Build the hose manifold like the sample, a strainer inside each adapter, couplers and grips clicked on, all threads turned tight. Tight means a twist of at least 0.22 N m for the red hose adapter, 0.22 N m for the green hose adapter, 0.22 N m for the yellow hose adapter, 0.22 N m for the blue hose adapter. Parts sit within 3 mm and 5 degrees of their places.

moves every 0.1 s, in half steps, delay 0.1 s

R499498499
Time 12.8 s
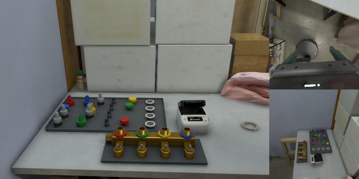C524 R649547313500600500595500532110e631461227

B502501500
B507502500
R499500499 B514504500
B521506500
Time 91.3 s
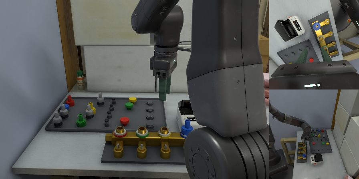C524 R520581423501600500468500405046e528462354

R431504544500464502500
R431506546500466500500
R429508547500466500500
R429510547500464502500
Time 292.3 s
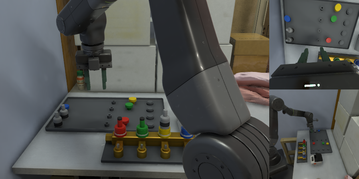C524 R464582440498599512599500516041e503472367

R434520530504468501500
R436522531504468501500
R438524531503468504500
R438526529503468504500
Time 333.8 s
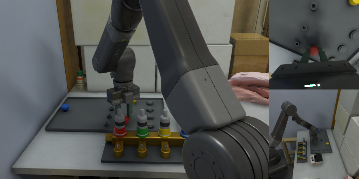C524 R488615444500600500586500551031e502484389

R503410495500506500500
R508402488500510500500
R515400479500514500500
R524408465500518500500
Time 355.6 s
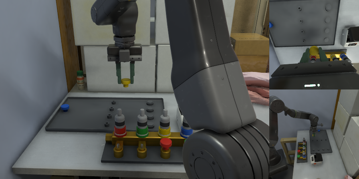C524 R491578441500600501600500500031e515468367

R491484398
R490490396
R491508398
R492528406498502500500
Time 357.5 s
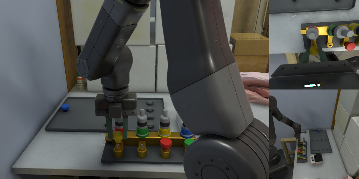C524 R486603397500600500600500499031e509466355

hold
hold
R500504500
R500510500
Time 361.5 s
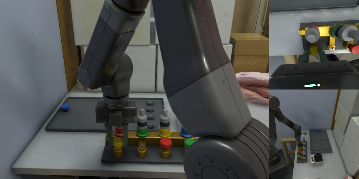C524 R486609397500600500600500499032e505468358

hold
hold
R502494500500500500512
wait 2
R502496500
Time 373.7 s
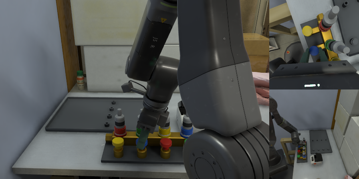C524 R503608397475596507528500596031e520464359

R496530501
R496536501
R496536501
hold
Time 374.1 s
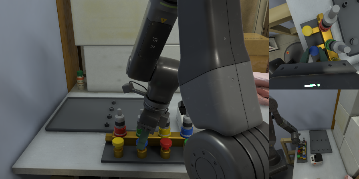C524 R503608397474596508528500596032e520465360

hold
R496532501
R496522501
R498512500
R500502500
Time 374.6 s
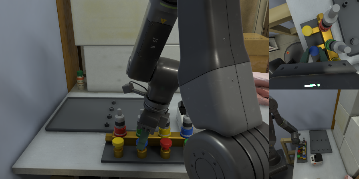C524 R503609397474596508528500596031e520465360

R500494500
R500492500
hold
hold
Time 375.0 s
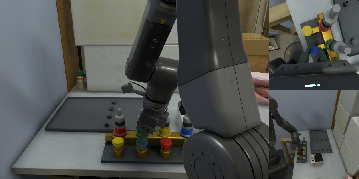C524 R503609397475597507528500596031e520465359

R500492500500500500512
hold
hold
hold
hold
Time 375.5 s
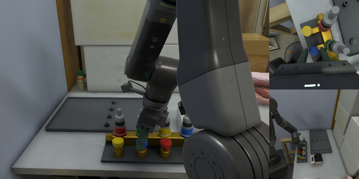C524 R503608397475597507528500596043e521464359

hold
R500486500
R500460500
R502432498499500496500
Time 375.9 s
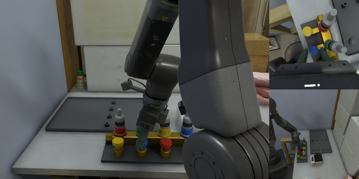C524 R503605397475597507528500596043e521464357

R504412497498500488500
R506404497495500481500
R508406497491500473500
R508418499491500473500
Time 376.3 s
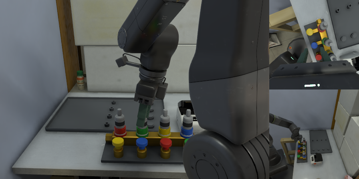C524 R504586396486599504528500596043e532459338

R506436501494500479500
R504460499496500487500
R500484500
R500498500
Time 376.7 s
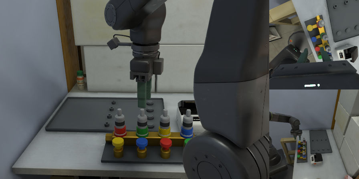C524 R505574396499600500528500596043e537458330

hold
hold
R500500500500500498500
hold
hold
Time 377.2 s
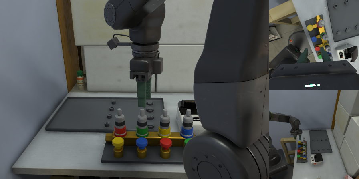C524 R505574396500600500528500596043e536458330

hold
hold
hold
hold
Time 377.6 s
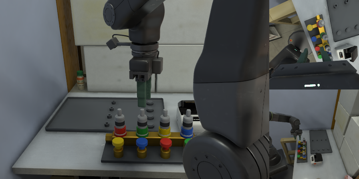C524 R505574396500600500528500596043e536458331

hold
hold
hold
hold
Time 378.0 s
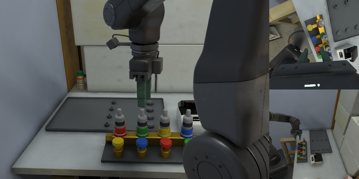C524 R505574396500600500528500596043e536458331

done
